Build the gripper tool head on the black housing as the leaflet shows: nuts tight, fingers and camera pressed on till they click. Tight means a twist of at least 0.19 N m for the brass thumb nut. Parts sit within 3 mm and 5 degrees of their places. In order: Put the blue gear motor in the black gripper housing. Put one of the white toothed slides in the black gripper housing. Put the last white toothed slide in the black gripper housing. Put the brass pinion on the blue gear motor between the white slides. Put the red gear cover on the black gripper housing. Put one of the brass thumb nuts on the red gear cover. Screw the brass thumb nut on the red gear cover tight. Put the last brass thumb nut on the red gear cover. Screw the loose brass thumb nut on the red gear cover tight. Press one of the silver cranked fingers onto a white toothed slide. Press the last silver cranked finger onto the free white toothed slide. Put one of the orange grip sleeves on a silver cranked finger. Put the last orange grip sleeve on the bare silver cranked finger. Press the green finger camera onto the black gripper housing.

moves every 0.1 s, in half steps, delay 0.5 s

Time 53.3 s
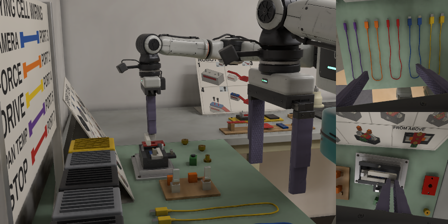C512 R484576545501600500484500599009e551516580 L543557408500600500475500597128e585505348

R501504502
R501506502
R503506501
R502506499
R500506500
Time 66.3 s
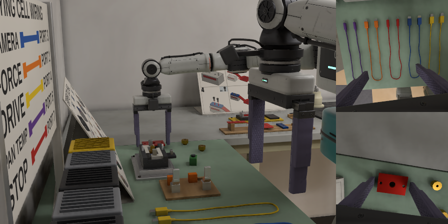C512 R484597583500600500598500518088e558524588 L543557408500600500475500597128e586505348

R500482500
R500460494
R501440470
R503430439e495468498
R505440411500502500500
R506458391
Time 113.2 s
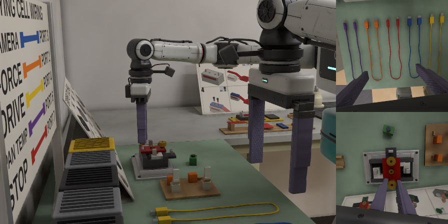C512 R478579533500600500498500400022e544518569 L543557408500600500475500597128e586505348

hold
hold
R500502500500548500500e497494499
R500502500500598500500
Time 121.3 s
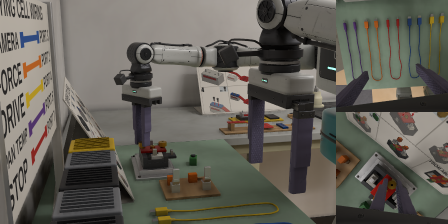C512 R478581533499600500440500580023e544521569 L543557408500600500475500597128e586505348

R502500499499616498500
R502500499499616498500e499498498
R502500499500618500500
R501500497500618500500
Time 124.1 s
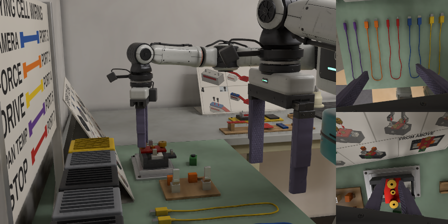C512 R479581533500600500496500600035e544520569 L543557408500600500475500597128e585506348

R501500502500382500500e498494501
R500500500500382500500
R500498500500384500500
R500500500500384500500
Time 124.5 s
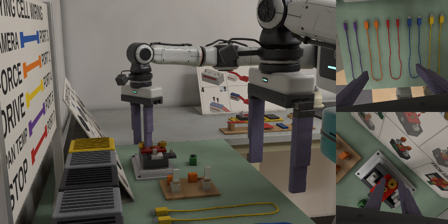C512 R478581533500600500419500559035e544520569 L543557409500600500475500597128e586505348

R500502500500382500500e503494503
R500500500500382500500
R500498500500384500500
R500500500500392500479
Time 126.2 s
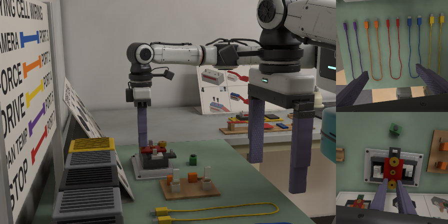C512 R479581533500600500507500400023e544519569 L543557408500600500475500597128e586505348

R501502502500618500500
R501502502500618500500
R501502502500616500500
R500500500500616500500e500502500
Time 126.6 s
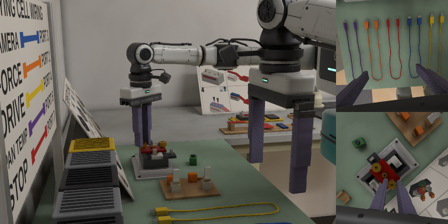C512 R478581533500600500428500431023e544519569 L543557408500600500475500597128e585506348

R500500500500618500500
R502500499500618500500
R503500501500618500500e497498499
R502500499499618498500
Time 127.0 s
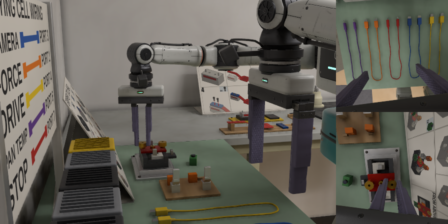C512 R478581533500600500401500514023e544519569 L543557408500600500475500597128e585505348

R502500499499616498500
R502500499500616500500
R502500499500618500500e500500500
R502500499500618500500
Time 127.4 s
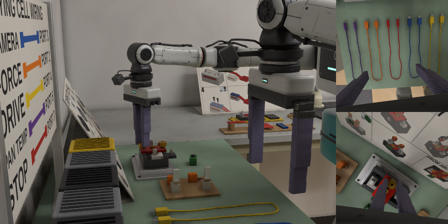C512 R478581533499600500449499586023e544521569 L543557408500600500475500597128e586506348

R502500499498618501500
R502500499498616501500
R502500499498616501500e498500501
R502502499500618500500
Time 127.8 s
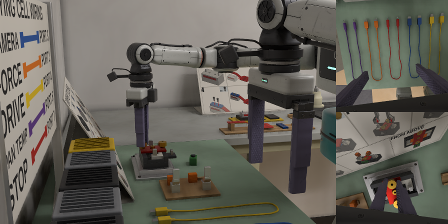C512 R478581533500600501535500594023e544521569 L543557408500600500475500597128e585505348

R502502499500618500500
R502500499500610500515
R500500500500568500512
hold
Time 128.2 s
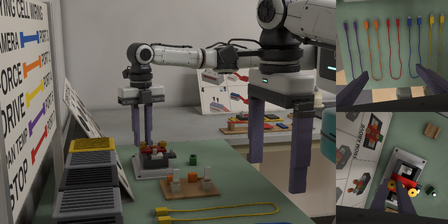C512 R478581533500600500595500531023e544522568 L543557408500600500475500597128e586505348

hold
hold
hold
R500500500500492500500
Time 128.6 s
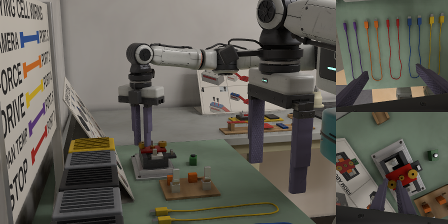C512 R478581533500600500587500451023e544523568 L543557408500600500475500597128e586506348

R500500500500450500500e504494505
R500500500500406500500
R500500500498388501500
R500500500500384500500e498492501
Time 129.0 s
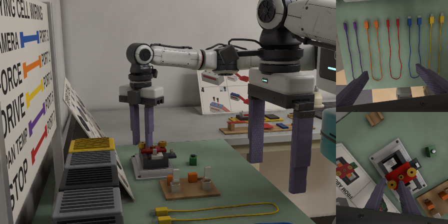C512 R478581533500600500585500448035e544523568 L543557408500600500475500597128e586506348

R500500500500382500500
R499498498500382500500
R500500500500382500500
R500500500500382500500e501496502
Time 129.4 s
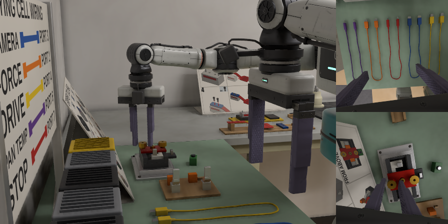C512 R479581533500600501598500482035e544522568 L543557408500600500475500597128e585505348

R500500500502384499500
R500500500502384499500
R499500498500382500500e497492499
R500500500500382500500
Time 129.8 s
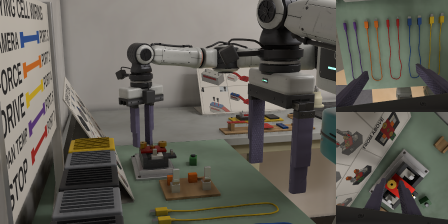C512 R478581533500600500568500574035e544521569 L543557408500600500475500597128e585505348

R501500502500384500500
R500500500500384500500
R500500500500382500500e497492499
R500500500502382499500
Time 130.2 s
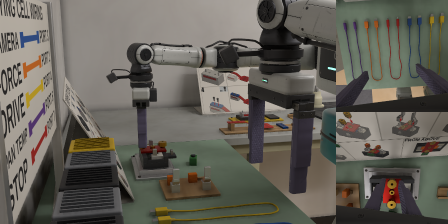C512 R478581533500600500496500600035e544521569 L543557408500600500475500597128e586506348

R500500500500384500500
R500502500500384500500
R500500500500382500500
R500500500500382500500e501492502
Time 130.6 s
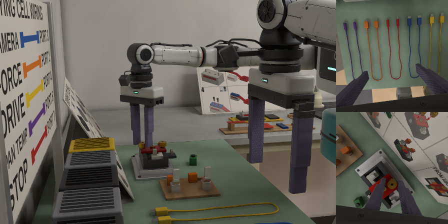C512 R478581533500600500413500550035e544520569 L543557408500600500475500597128e585506348

R500500500500382500500
R500498500500382500500
R500500500500384500500
R500502500500392500479
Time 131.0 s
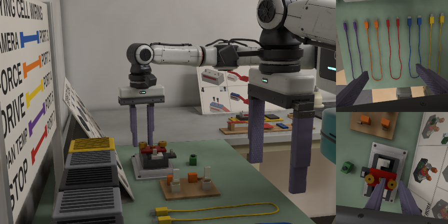C512 R478581533500600500403500474035e544520569 L543557408500600500475500597128e585505348

R500500500500432500500
hold
hold
R500500500500500500500
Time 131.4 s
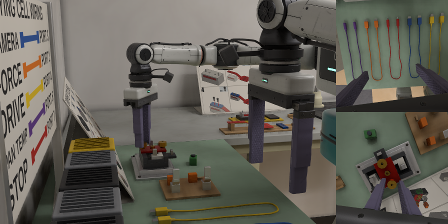C512 R479581533500600500472500404035e544519569 L543557408500600500475500597128e585506348

hold
hold
hold
R500500500500550500500e500496500
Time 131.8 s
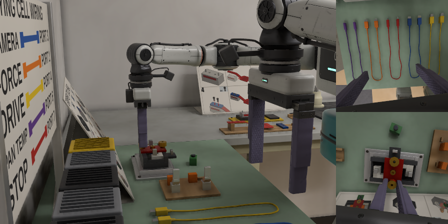C512 R479581533500600501512501401023e544519569 L543557408500600500475500597128e585506348

R500500500500600500500
R500500500500616500500
R500500500500616500500e500500500
R500500500501618502500
R501500502501618502500
R501500502500618500500e500502500
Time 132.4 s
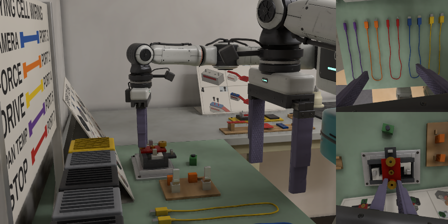C512 R479581533500600500486500401023e544519569 L543557408500600500475500597128e585506348

R501500502500618500500
R501500502500616500500
R500500500500616500500e500496500
R500500500500618500500
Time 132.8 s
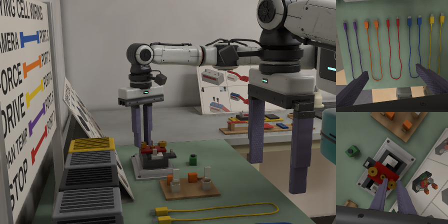C512 R478581533500600501414500449023e544519569 L543557408500600500475500597128e586506348

R502500499500618500500
R502500499500618500500
R502500499500618500500
R502500499500616500500e500500500
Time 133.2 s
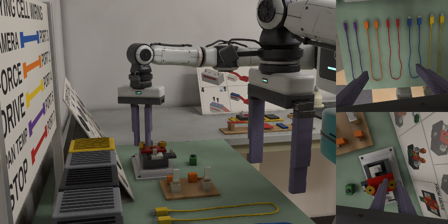C512 R478581533500600500406500535023e544520569 L543557408500600500475500597128e585505348

R502500499500616500500
R502500499500618500500
R502500499500618500500
R502500499500616500500e500502500
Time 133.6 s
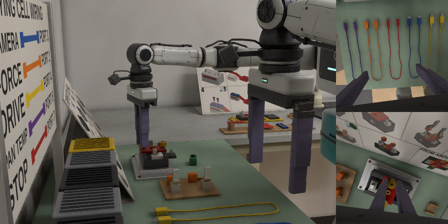C512 R478581533500600500459500591023e544520569 L543557408500600500475500597128e585506348

R502500499500616500500
R502500499500618500500
R502500499500618500500e500502500
R500500500500618500500
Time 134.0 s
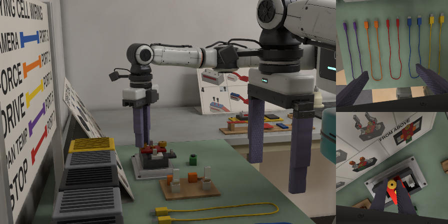C512 R478582533500600500556500583023e544521569 L543557408500600500475500597128e585505348

R500500500500610500514
R500500500501568502512
hold
hold
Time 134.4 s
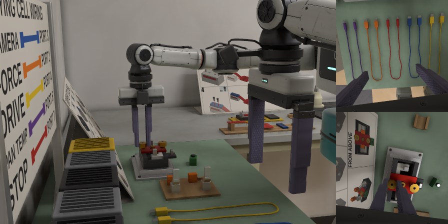C512 R478582533500600500600500508023e544522568 L543557408500600500475500597128e585506348

R500500500500492500500
R500500500500450500500e501490504
R500500500500406500500
R500498500500386500500
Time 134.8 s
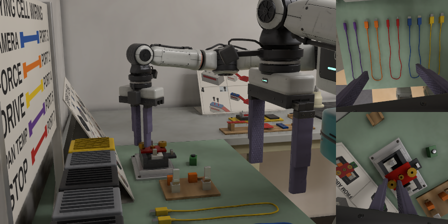C512 R478582533500600500585500447034e544523568 L543557408500600500475500597128e586506348

R500500500499382498500
R500500500499382498500
R502500499500384500500e501492504
R500500500500384500500
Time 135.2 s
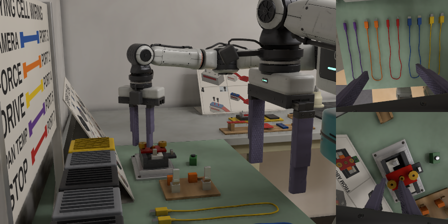C512 R478582533500600501596500471035e544522568 L543557408500600500475500597128e585506348

R500500500500382500500
R499502498500382500500
R500500500500382500500e501492502
R500500500500382500500
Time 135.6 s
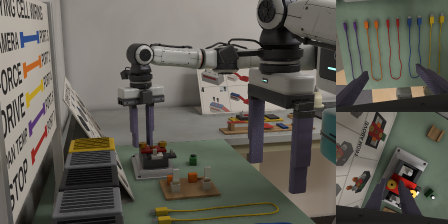C512 R478582533500600500582500557035e544522568 L543557408500600500475500597128e585506348

R500498500500384500500
R500500500500384500500
R500500500500382500500
R500500500501382502500e498494501
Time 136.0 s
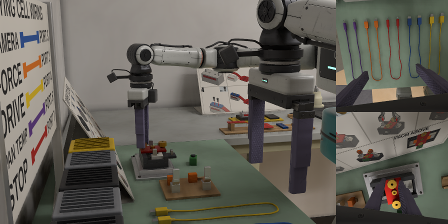C512 R479582533500600500507500600035e544521569 L543557408500600500475500597128e586505348

R500500500501384502500
R501500502500384500500
R500500500500382500500
R498500501500382500500e500494500
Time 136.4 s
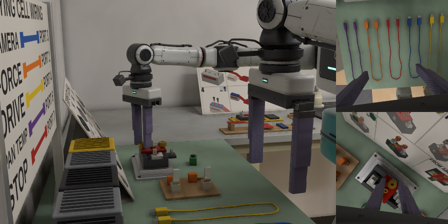C512 R479582533500600500426500568035e544520569 L543557408500600500475500597128e586505348

R500500500500382500500
R500498500500384500500
R500500500500384500500
R500502500500382500500e503494503
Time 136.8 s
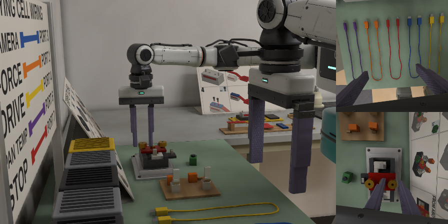C512 R479582533500600500401500485035e544520569 L543557408500600500475500597128e586505348

R500500500500390500479
R500498500500432500500
hold
hold
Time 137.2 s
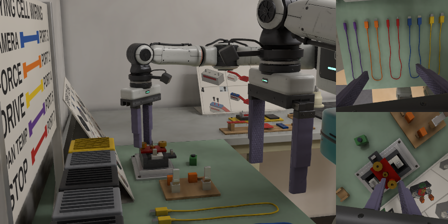C512 R478581533500600500441500419035e544519569 L543557408500600500475500597128e586506348

hold
hold
hold
hold
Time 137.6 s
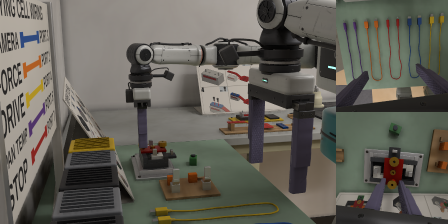C512 R479581533500600500511500401035e544519569 L543557408500600500475500597128e586505348

R500500500500550500500
R500500500501598502500
R500500500501614502500e498498501
R500500500500616500500
R500500500500618500500
R500500500500612500500
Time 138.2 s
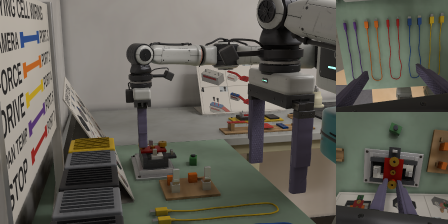C512 R479582533500600500512500401023e544519569 L543557408500600500475500597128e586505348

R501500502500584500500e503498503
R501500502500554500500
R501500502500542500500
R501500502500540500500
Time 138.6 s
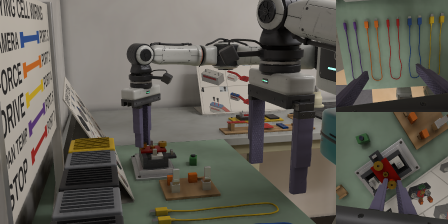C512 R479582533500600500436500423023e544519569 L543557408500600500475500597128e586506348

R501500502500538500500
R501500502500544500500
R501500502502572499500
R501500502502600499500e499498498
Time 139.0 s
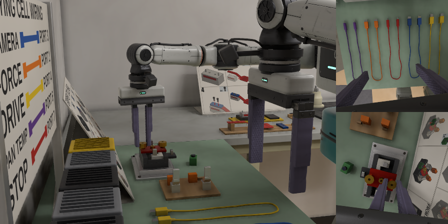C512 R478582533500600500404500473023e544519569 L543557408500600500475500597128e586505348

R500500500500614500500
R502500499500618500500
R502500499500616500500
R502500499500616500500e503498503
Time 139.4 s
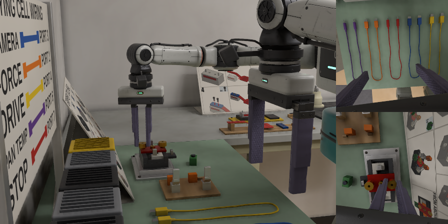C512 R478582533500600500400500509023e544520569 L543557408500600500475500597128e586505348

R500500500500618500500
R500500500500612500500
R500500500500584500500
R502500499500556500500
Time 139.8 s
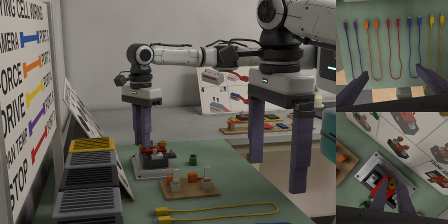C512 R478582533500600500439500580023e544520569 L543557408500600500475500597128e586505348

R502500499500544500500
R502500499500540500500
R502500499500530500500
R500500500500488500500
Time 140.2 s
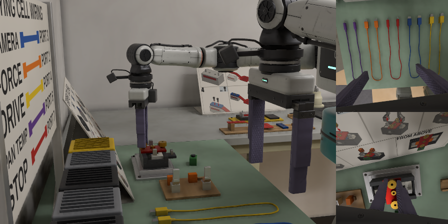C512 R478582533500600500522500598023e544521568 L543557408500600500475500597128e586505348

hold
hold
hold
hold
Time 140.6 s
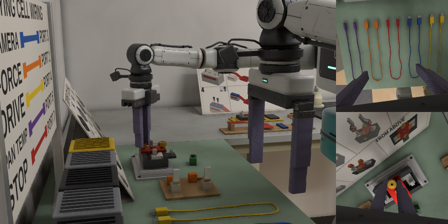C512 R478582533500600500555500583023e544522568 L543557408500600500475500597128e586505348

R500500500500514500500
R500500500500528500500
R500500500500524500500
hold
hold
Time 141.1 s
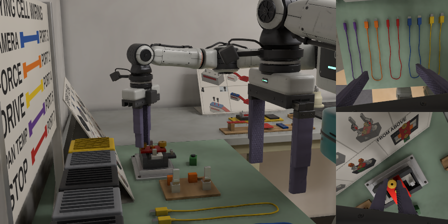C512 R478582533500600500551500586023e544522568 L543557408500600500475500597128e586505348

R500500500500502500514
R500500500500502500507
hold
hold
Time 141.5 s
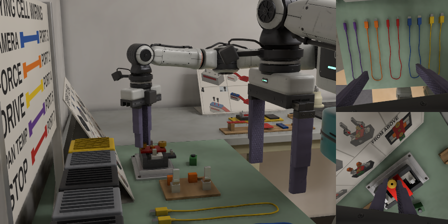C512 R478582533500600500561500579023e544522568 L543557408500600500475500597128e586505348

hold
hold
R500500500500500500504
hold
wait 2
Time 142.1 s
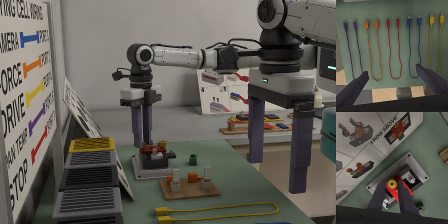C512 R478582533500600500562500579029e544522568 L543557408500600500475500597128e586505348

hold
hold
R500484500500498500500
R503468497500488500500
R519462478500460500500
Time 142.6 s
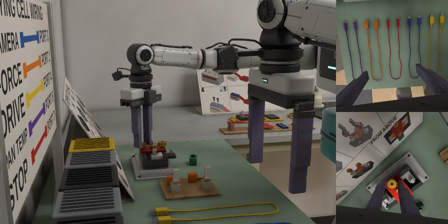C512 R478582533500600500562500579034e544522568 L543557408500600500475500597128e586505348

R538466460500432500500
R554476444500414500500e504490509
R563488434499404498500e502490506
R568494430499398498500
R568498430499398498500
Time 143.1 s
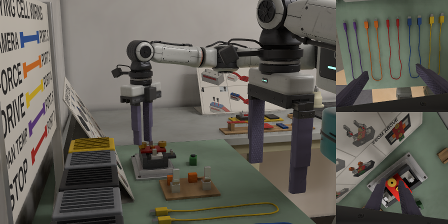C512 R479578533500600500559500581034e544521568 L543557408500600500475500597128e586505348

R568498430499400498500
R568498430499400498500
R567498428500398500500
R568500430502398499500e487496471
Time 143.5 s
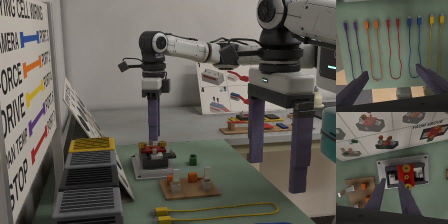C512 R490573521499600500501500600034e545519570 L543557408500600500475500597128e586505348

R566506432501402497500e486494469
R560512437499408498500e487504466 Le500500500
R541522457499430498500
R519528478499456498500
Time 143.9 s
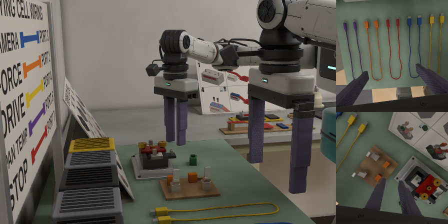C512 R505572505499600500430500571034e544520568 L543557408500600500475500597128e586505348

R508522493499480498500
hold
R500500500
hold
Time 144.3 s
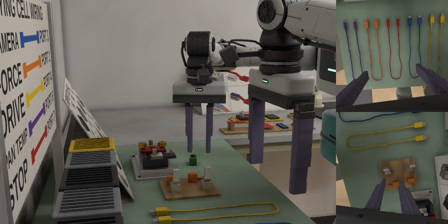C512 R519574490500600501400500504034e541520561 L543557408500600500475500597128e585506348

R498502501
R498516501
R499534498
R499548498
